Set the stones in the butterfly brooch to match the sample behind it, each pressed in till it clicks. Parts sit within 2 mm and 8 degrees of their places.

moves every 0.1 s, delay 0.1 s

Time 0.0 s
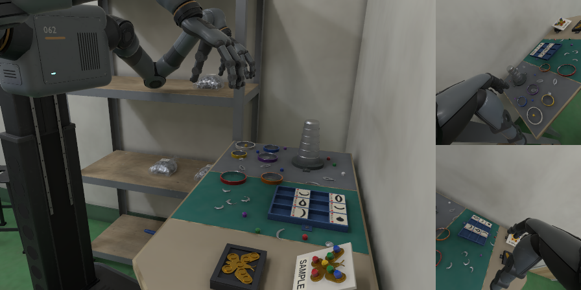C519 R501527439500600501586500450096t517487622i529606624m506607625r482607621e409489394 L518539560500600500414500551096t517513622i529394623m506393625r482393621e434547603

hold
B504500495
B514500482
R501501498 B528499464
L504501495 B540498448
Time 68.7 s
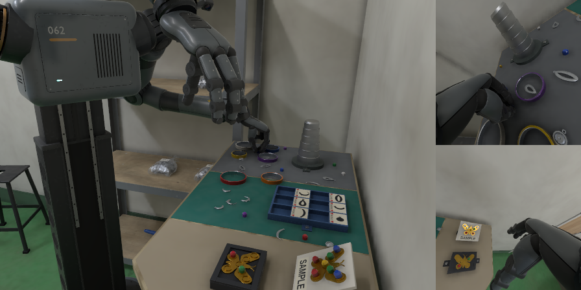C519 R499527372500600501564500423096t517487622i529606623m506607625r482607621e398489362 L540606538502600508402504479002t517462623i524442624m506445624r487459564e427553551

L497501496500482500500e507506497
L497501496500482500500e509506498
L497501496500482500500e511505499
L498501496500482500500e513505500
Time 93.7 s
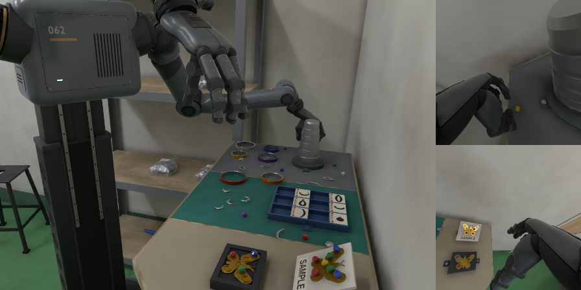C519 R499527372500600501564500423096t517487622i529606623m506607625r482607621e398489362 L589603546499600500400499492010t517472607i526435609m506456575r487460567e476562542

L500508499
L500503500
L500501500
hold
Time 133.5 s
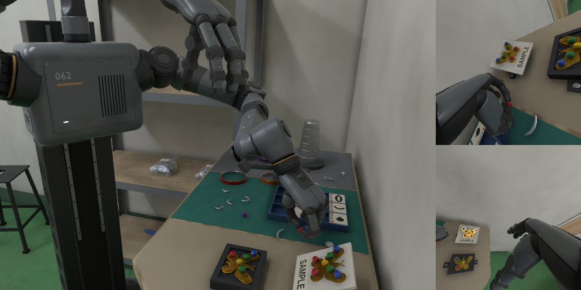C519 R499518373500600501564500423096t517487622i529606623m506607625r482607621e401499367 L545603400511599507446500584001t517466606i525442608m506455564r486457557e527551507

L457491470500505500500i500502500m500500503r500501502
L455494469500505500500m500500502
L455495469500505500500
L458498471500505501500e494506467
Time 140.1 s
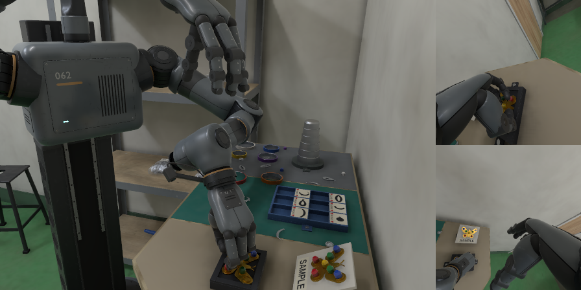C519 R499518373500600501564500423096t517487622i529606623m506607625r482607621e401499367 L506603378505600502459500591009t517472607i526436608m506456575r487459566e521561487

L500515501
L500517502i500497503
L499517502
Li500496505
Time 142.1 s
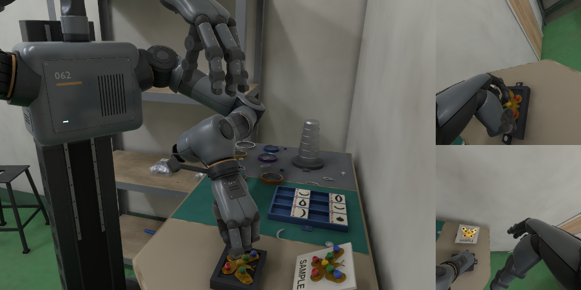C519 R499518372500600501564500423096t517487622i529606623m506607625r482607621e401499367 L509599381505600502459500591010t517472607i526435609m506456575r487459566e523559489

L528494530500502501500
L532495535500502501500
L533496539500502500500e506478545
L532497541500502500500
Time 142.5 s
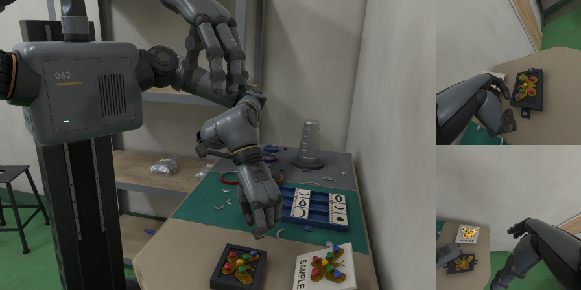C519 R499518372500600501564500423096t517487622i529606623m506607625r482607621e401499367 L522596394504600502461500592010t517472607i526435609m506456575r487459566e526554504

L530497543500502501500
L529498545500502501500
L527499546500502501500
L525500546500502501500
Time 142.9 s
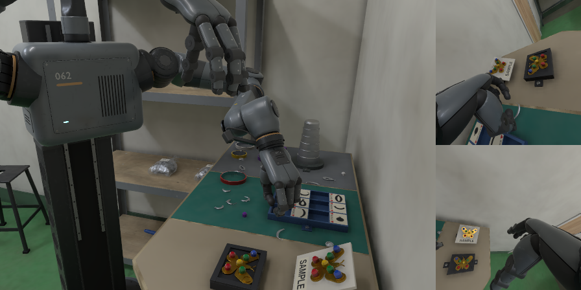C519 R499518373500600501564500423096t517487622i529606623m506607625r482607621e401499367 L537595415503600501465500593010t517472607i526435609m506456575r487459566e525538528

L523500547500503500500
L520500548
L519501549501502501500
L517502550501502501500
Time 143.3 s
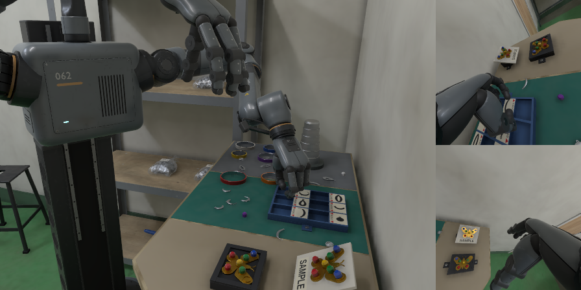C519 R499518373500600501564500423096t517487622i529606623m506607625r482607621e401499367 L545595434503600500467501594010t517472607i526435609m506456575r487459566e520523539

L515502550500502501500
L513503551500502501500
L512502551500502501500e479463501
L510503549501502501500e482482509
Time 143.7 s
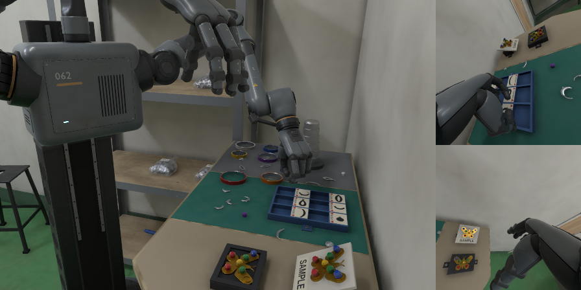C519 R499518372500600501564500423096t517487622i529606623m506607625r482607621e401499367 L552596456502600500470500595010t517472607i526435609m506456575r487459566e511498542

L508503545500502501500
L506505547500502501500
L504505550500503501500
L502506548
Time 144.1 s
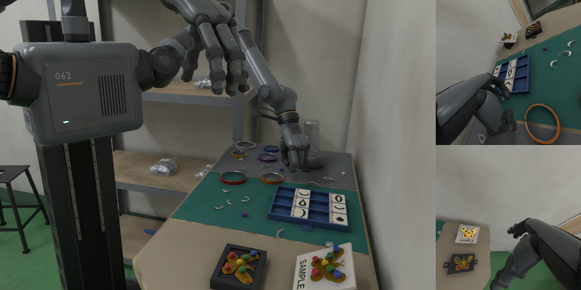C519 R499518372500600501564500423096t517487622i529606623m506607625r482607621e401499367 L556598476502600500472501596010t517472607i526435609m506456575r487459566e503492546

L501508545500503502500
L501510538
L501511530e494509510
L500512519e498509507
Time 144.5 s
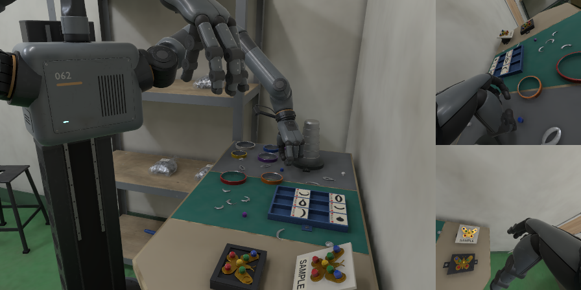C519 R499518373500600501564500423096t517487622i529606623m506607625r482607621e401499367 L557601495501600499474501597010t517472607i526435609m506456575r487459566e498494552

L500512508501501500500e502508503
L499509502
L500504500
L500502500
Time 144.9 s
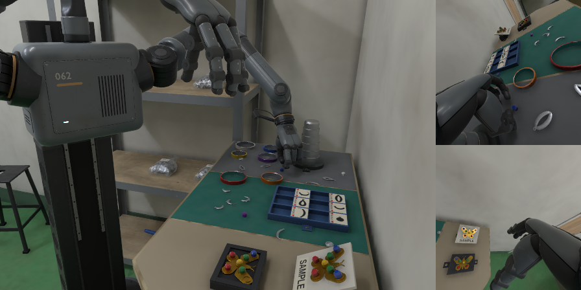C519 R499518372500600501564500423096t517487622i529606623m506607625r482607621e401499367 L557606498501600500475500597010t517472607i526435609m506456575r487459566e498497554

hold
hold
L499504500
L499508500
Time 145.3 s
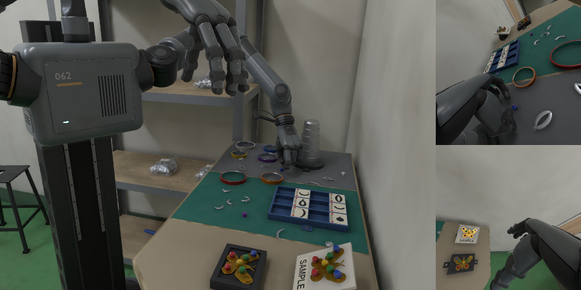C519 R499518373500600501564500423096t517487622i529606623m506607625r482607621e401499368 L557607498501600500475500597010t517472607i526435609m506456575r487459566e499497554

L499510500
L500509500
L500508500
L500507500e503506501
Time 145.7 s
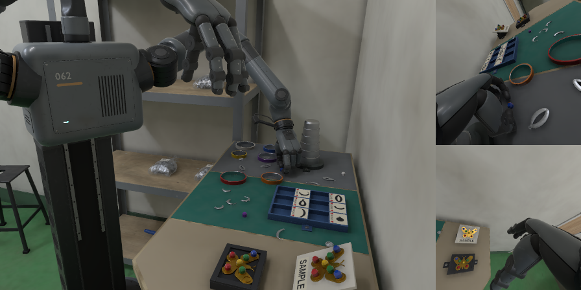C519 R499518373500600501564500423096t517487622i529606623m506607625r482607621e401499367 L557611498500600500475500597010t517472607i526435609m506456575r487459566e501499553

L500504500e500505503
L500504501i500501500
Lt501497499i500503499m500500497r500500498
Lt501495499i500505498r500500497
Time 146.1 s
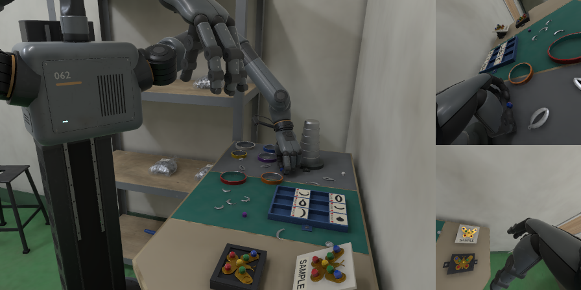C519 R498518372500600501564500423096t517487622i529606623m506607625r482607621e401499367 L557611498501600500475500597009t517472607i526436608m506456574r487459566e501500554

L500501501m500500497
L499496500i500504499m500500497r500500497
L498489496500501500500t500497500i500503500m500500497r500500497
L497481490500502500500t500497499m500500497r500500497
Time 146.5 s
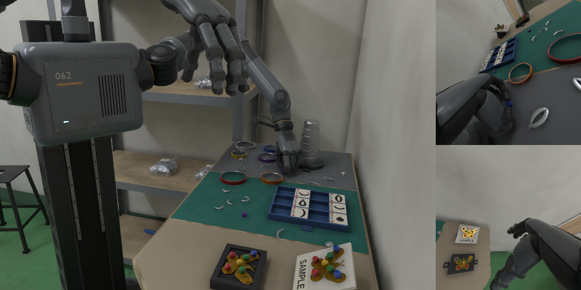C519 R499518373500600501564500423096t517487622i529606623m506607625r482607621e401499367 L557610498500600500475500597002t518467606i525441606m506456571r487459563e500500554

L493479479500504500500t500497499i500502500m500500497r500500497
L489481467500506500500t499499502i500501503m500500506r500500506
L486485457500508500500t499498502i500502502
L490492467500506500500t499498502i500503502
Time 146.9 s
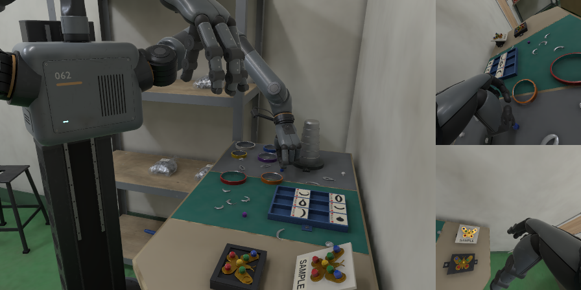C519 R499518373500600501564500423096t517487622i529606623m506607625r482607621e401499367 L553602488501600500482500598000t518465606i525443608m506457571r487460563e498497554

L496497485t500496500i500505500
Lt500496500i500505500
Lt500496500
L500499501t500503500i501495500
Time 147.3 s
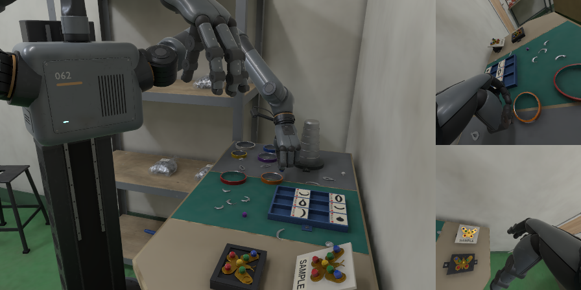C519 R499518372500600501564500423096t517487622i529606623m506607625r482607621e401499367 L551600481501600500486500599000t517461607i524448609m506456575r487459567e500497552

L500497501t500509500i501489500
L501495502500499500500t500511501i501488500
L503496509500496500500t500508500
L505498517500493500500
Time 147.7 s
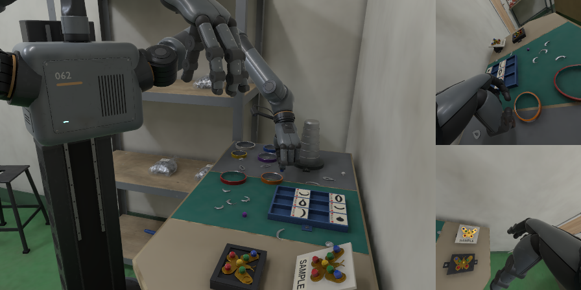C519 R499518372500600501564500423096t517487622i529606623m506607625r482607621e401499367 L552599482501600500485500599006t517470608i525437609m506456575r487459567e499497553

L508501523500491500500
L509504526500490500500
L508509524500491500500
L506512518500493500500
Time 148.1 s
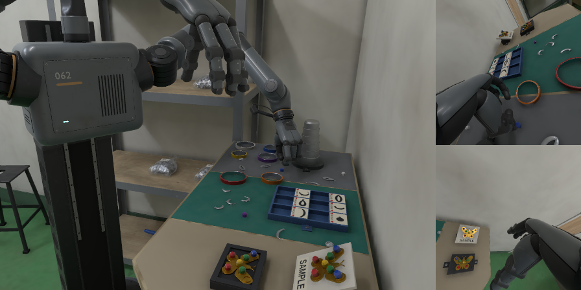C519 R499518373500600501564500423096t517487622i529606623m506607625r482607621e401499367 L555600492500600500472500596010t517472607i526435609m506456575r487459567e496495555

L504513510500496500500
L502511504
L500507500
hold
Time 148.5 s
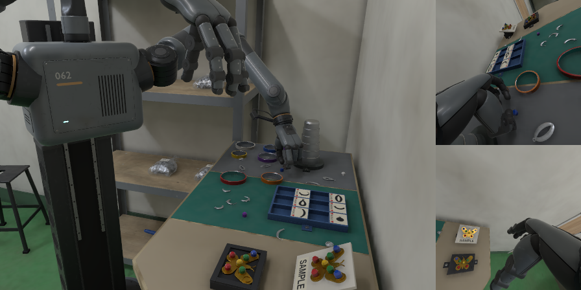C519 R499518373500600501564500423096t517487622i529606623m506607625r482607621e401499367 L557605496500600500467500594010t517472607i526435609m506456575r487459567e497496555

L499501500
hold
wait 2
L500501505
L501502509
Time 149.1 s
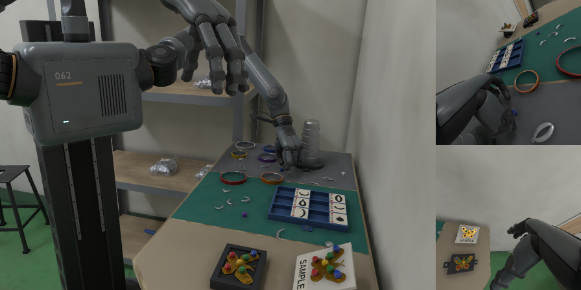C519 R499518372500600501564500423096t517487622i529606623m506607625r482607621e401499367 L556606496500600500467500594010t517472607i526435609m506456575r487459567e497497554

L501504507
L500506503
L500508500
L500509499
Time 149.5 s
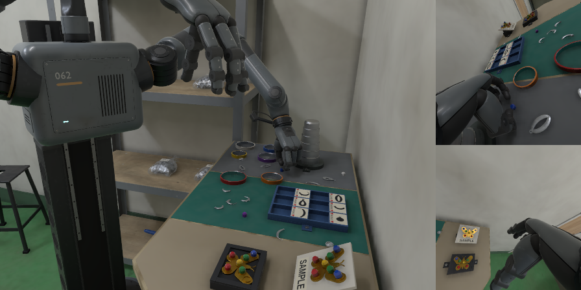C519 R499518373500600501564500423096t517487622i529606623m506607625r482607621e401499367 L557608498500600500467500594010t517472607i526435609m506456575r487459567e497498555

L500509500
L500507500
hold
L499503500
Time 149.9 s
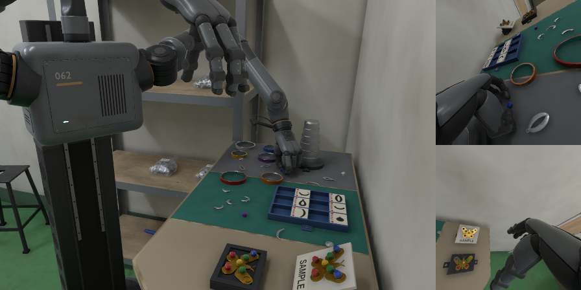C519 R499518373500600501564500423096t517487622i529606623m506607625r482607621e401499367 L557611498501600500467500594010t517472607i526436609m506456575r487459567e500499554

hold
Lt500500501
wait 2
Lt500496501i500504501
hold
Lt500496500i499505500
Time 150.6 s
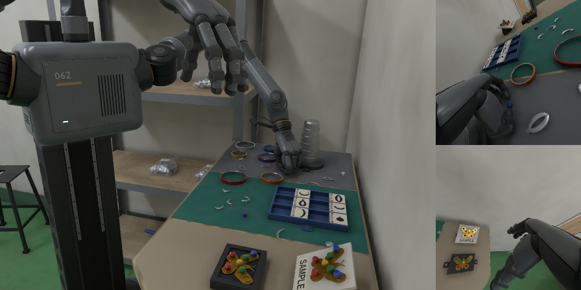C519 R499518372500600501564500423096t517487622i529606623m506607625r482607621e401499367 L557611498501600500467500594007t517470608i525437609m506456575r487459567e500499554

Li499505500
Lt500498500i499505500
Li499505500
Lt500497500i499505500
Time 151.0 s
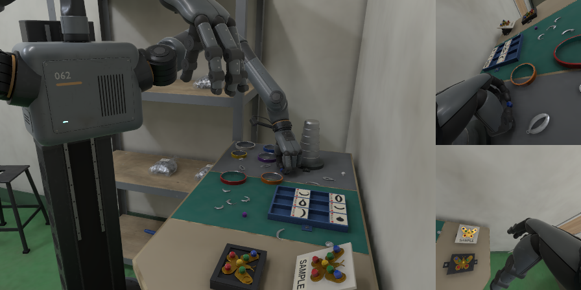C519 R499518372500600501564500423096t517487622i529606623m506607625r482607621e401499367 L557611498501600500467500594003t517468607i525441609m506456575r487459567e500499554

Li499505500
Lt500499499i500501499m500500499r500500499
Lt501497499i500503498m500500497r500500497
Lt501495498i500505497
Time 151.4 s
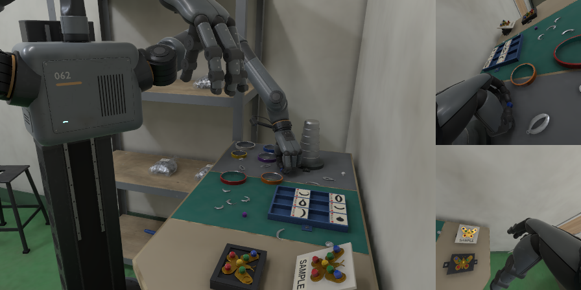C519 R499518372500600501564500423096t517487622i529606623m506607625r482607621e401499367 L557611498501600500467500594001t517467607i525443609m506456575r487459567e500499554

Lm500500497r500500497
L500500501i500505498m500500497r500500497
L500495501t501495499m500500497r500500497
L499489496t501496499m500500497r500500497
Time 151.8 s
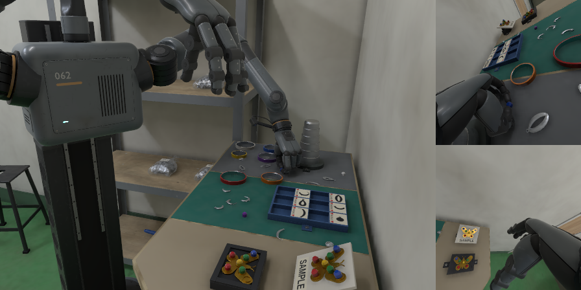C519 R499518372500600501564500423096t517487622i529606623m506607625r482607621e401499367 L557611498500600500467500594000t517466607i525444608m506456570r487459562e500499554

L498483487500502500500t501498499i500503499m500500497r500500497
L496480476500504500500i500502499m500500497r500499498
L495482464500507500500
L494486455500509500500
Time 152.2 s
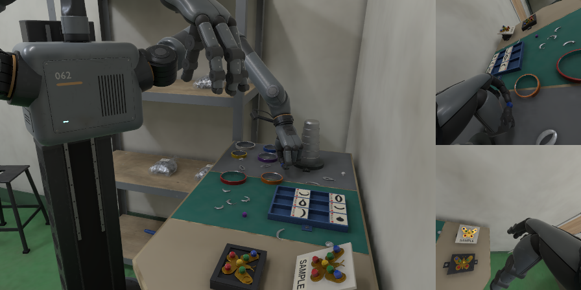C519 R499518373500600501564500423096t517487622i529606623m506607625r482607621e401499367 L556604491500600500471500596000t517467607i525444609m506456567r487459559e498497554

L493488449500510500500m500500501
L492490446500510500500
L491491446500510500500
L490493447500510500500
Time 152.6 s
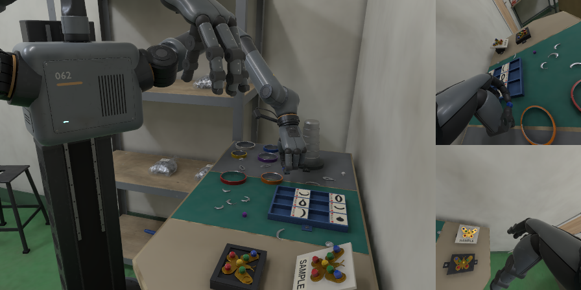C519 R499518372500600501564500423096t517487622i529606623m506607625r482607621e401499367 L552599469500600500486500599000t517467607i525444609m506456567r487458559e504498549

L489494447499510500500
L488495447499510500500
L488495446500511499500
L486496446500511499500
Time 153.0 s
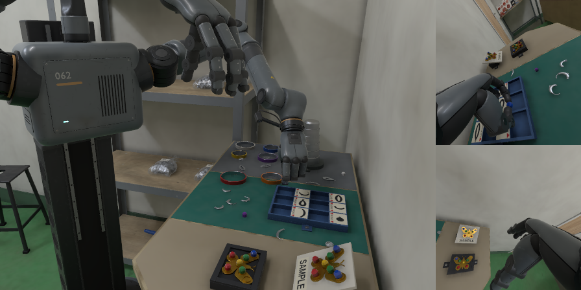C519 R499518373500600500564500423096t517487622i529606623m506607625r482607621e401499367 L546596443500600501504499600000t517467607i525444609m506456567r487458559e517508539

L485497447499511500500
L484497447499511500500t501498500r500500501
L484498448500511500500
L483499448500511500500e517518459
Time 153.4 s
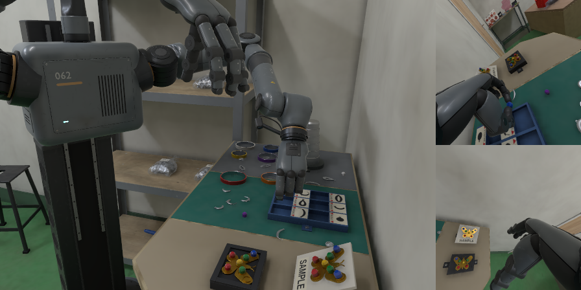C519 R499518373500600500564500423096t517487622i529606623m506607625r482607621e401499367 L539595420500600501520499598001t517467607i525444609m506456567r487458560e527518524

L481500448499511500500t501497499e514515456
L480500449499511499500i500503499m500500499r500500499
L479500449499511500500t501496498i500504498
L479500450500511500500t501495498m500500498r500499498
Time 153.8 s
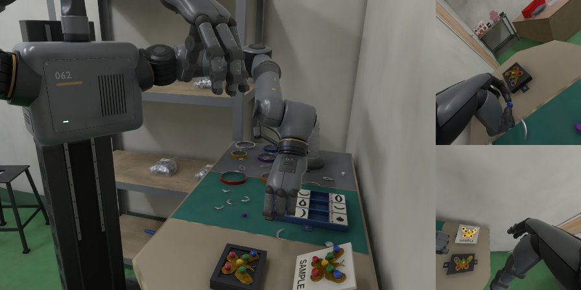C519 R499518372500600501564500423096t517487622i529606623m506607625r482607621e401499367 L532595400500600500534500594000t517467607i525444609m506456567r487458560e531523510

L477502450500511500500i500505498m500499498r500499498
L477503451499511500500t501494498m500499498r500499498
L477505454499510500500i500505497
L479505460499509499500t502493498i500506497m500500499e489509456
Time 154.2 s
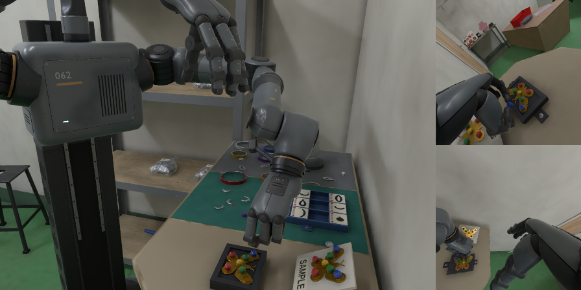C519 R499518372500600501564500423096t517487622i529606623m506607625r482607621e401499367 L522596379499600500550500587000t517466607i525445609m506455565r486457557e530531488

L482507468500508499500m500500499e488507464
L488509478500505500500e490506475
L494511490
L499508497499501500500t502495498
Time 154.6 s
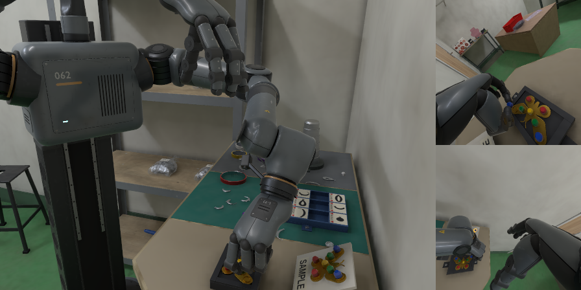C519 R499518372500600501564500423096t517487622i529606623m506607625r482607621e401499367 L515600366500600501558499582000t517466607i525444609m506455564r486457557e525534472

L500506500t502497499i500504498
Li500503498m500501502r500501501
L500501500t501497499r500501502
Lm500501503
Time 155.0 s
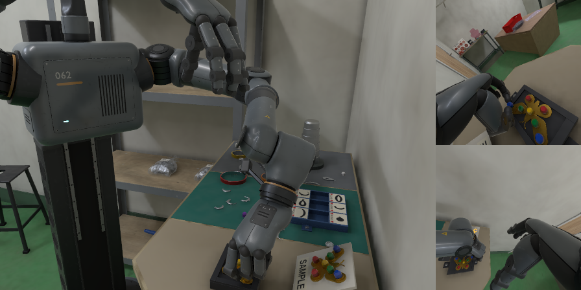C519 R499518373500600501564500423096t517487622i529606623m506607625r482607621e401499367 L515602366500600500558500581000t517466608i525444609m506456565r487458557e525536471

Lr500500502
hold
hold
L501500500
L502502499
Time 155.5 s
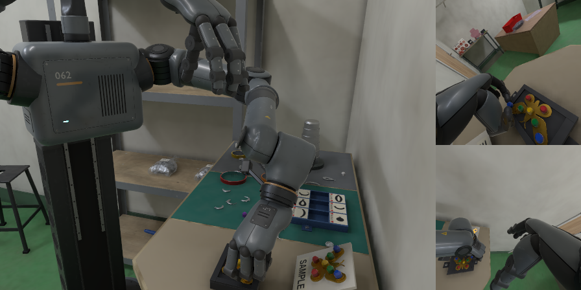C519 R499518373500600501564500423096t517487622i529606623m506607625r482607621e401499367 L515602366500600500558500581000t517466608i525444609m506456567r487458560e525536471

L502505499
L501507499
L500506500
L500505500
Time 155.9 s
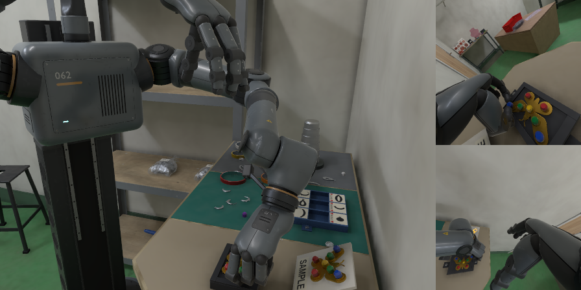C519 R499518372500600501564500423096t517487622i529606623m506607625r482607621e401499367 L516604366500600500558500581000t517466608i525444609m506456567r487458560e524537470

L500504500
hold
Li500503499m500500501
hold
